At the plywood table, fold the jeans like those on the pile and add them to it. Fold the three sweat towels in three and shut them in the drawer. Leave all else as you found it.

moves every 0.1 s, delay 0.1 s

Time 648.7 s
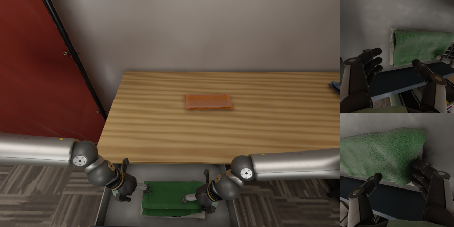C548 R530686285468595500595532500070t500455645i523543647m500543647r477543646e624588285 L470674290533594500594467500070t500545645i523457647m500457647r477457647e379572288 E500549

R512498499
R510495500
R507491501
R504489502
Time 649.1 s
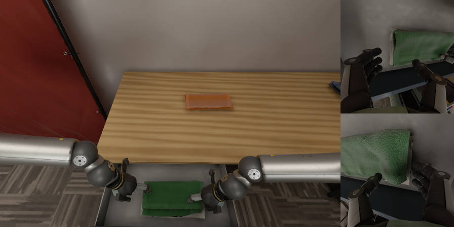C548 R535685285468595501595532500070t500455645i523543647m500543647r477543646e628586281 L470674290533594500594467500070t500545645i523457647m500457647r477457647e379572288 E500549

R503488503
R503487503
R503487502
R503487502
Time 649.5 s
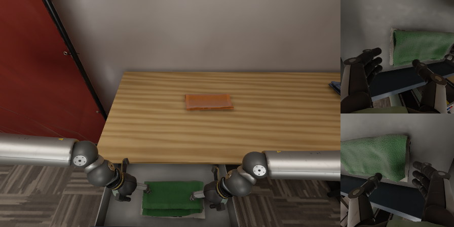C548 R537680287468595501595532500070t500455645i523543647m500543647r477543646e630583281 L470674290533594500594467500070t500545645i523457647m500457647r477457647e379572288 E500549

R503489502
R502491501
R501493501
R501495501
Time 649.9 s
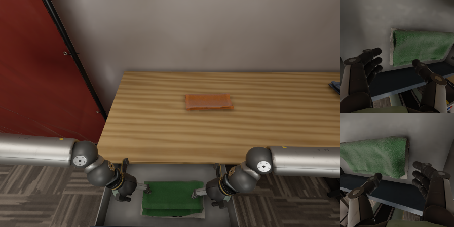C548 R538676288467595501595533500070t500455645i523543647m500543647r477543646e632580280 L470674290533594500594467500070t500545645i523457647m500457647r477457647e379572288 E500549

R500497500
hold
hold
hold
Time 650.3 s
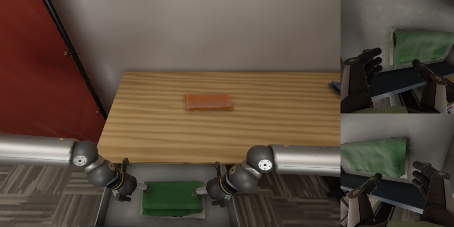C548 R538674288467595500595533500070t500455645i523543647m500543647r477543646e632579280 L470674290533594500594467500070t500545645i523457647m500457647r477457647e379572288 E500549

R500490500 L500490500
R499478501 L501479501
R498466503 L502467502
R498458506e499476510 L502459503
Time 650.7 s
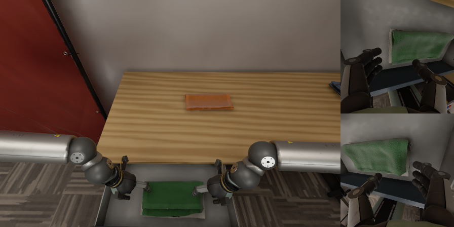C548 R538668288467595500595533500070t500455645i523543647m500543647r477543646e632577281 L470668291533594500594467500070t500545645i523457647m500457647r477457647e378570288 E500549

R499458514e497472512 L503459512
R499464523499500499500 L503464522500499501500
R499473534 L502473532
R500483542 L502483539e507482510
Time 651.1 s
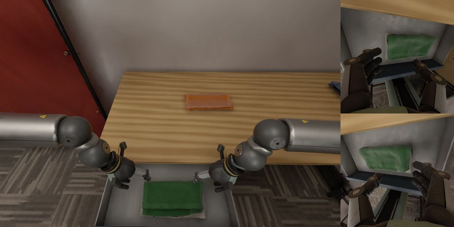C548 R537651297468595500595532500070t500455645i523543647m500543647r477543646e632566285 L471651299532595501595468500070t500545645i523457647m500457647r477457647e378560290 E500549

R501489544 L502489543
R502492545 L502491544
R502493545 L502492544
R502493546 L502493544
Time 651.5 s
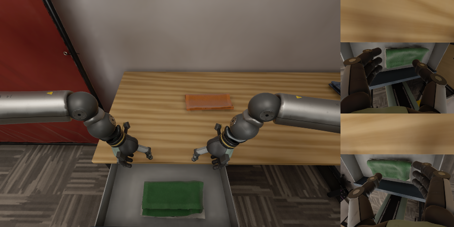C548 R538647317468595499595532499070t500455645i523543647m500543647r477543646e628562290 L472646318532595500595468501070t500545645i523457647m500457647r477457647e382554294 E500549

R502494545 L503495544
R502496545 L504496544
R502498545e482495517 L505498544e521497517
R503499546e480494519 L506499545e523496519
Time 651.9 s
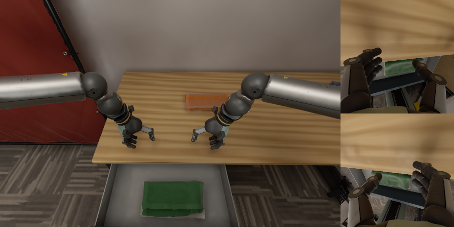C548 R539645337468595499595532500070t500455645i523543647m500543647r477543646e623560296 L474644338532595500595468500070t500545645i523457647m500457647r477457647e389552300 E500549

R504500545 L507500545e528499519
R504501544 L507501544501500500500e528499519
R503501545 L507501544e532501518
R503501545 L507501545
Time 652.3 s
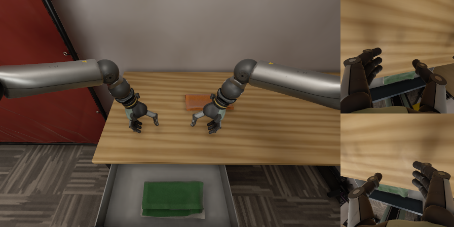C548 R540646358468595499595532500070t500455645i523543647m500543647r477543646e613559303 L476646358532595500595468500070t500545645i523457647m500457647r477457647e400552308 E500549

R503502544 L507502544
R503500545 L508500544
R503500539 L506501538
R503500533 L505501532
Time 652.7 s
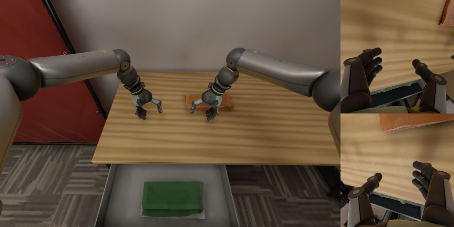C548 R541646377468595499595532500070t500455645i523543647m500543647r477543646e599557312 L480646378533595500595467500070t500545645i523457647m500457647r477457647e417552315 E500549

R502499524 L504500524
R501499517 L503499516
R501499508 L501499507
L500499501
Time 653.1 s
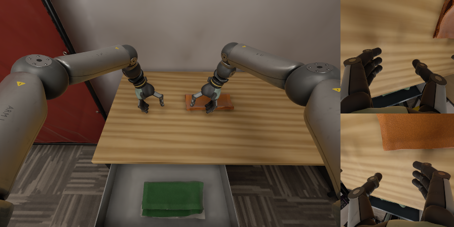C548 R542647388468595499595532500070t500455645i523543647m500543647r477543646e585557317 L481646388532595500595468500070t500545645i523457647m500457647r477457647e431554319 E500549

hold
hold
hold
hold
R499500497 L499499498
